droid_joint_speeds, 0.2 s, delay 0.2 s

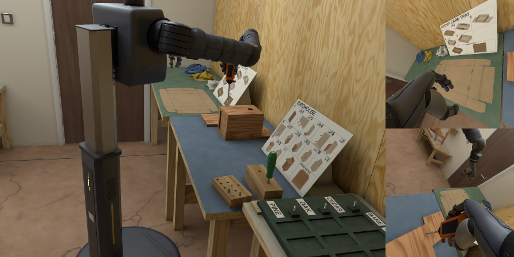R joints 77 13 -71 58 100 -72 -60, 621 16 331, 8 2 -100, -12 99 1, 33, tips -4 19 122, 21 64 124, 6 71 124, -12 77 121, -28 68 109. L joints 76 66 -84 89 60 -59 46, 601 434 286, -6 0 -100, -96 -27 6, 40, tips 15 -19 124, 24 -74 125, 7 -75 126, -10 -40 66, -22 -39 59. Torso joints 859. Base. Camera -650 -1113 723, 63 68 -39, 75 -66 6

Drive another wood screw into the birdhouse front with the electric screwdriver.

[-0.01, 0.01, 0.00, 0.02, 0.00, 0.01, 0.01, 0.81, 0.000, 0.000, 0.000, 0.000, 0.000, 0.000, 0.000, 0.000, 0.000, 0.000, 0.000, 0.000, 0.000, 0.000, 0.000, 0.00, 0.00, 0.00, 0.00, 0.00, 0.00, 0.00, 0.59, 0.000, 0.000, 0.000, 0.000, 0.000, 0.000, 0.000, 0.000, 0.000, 0.000, 0.000, 0.000, 0.000, 0.000, 0.000, 0.000, 0.000, 0.000, 0.00]
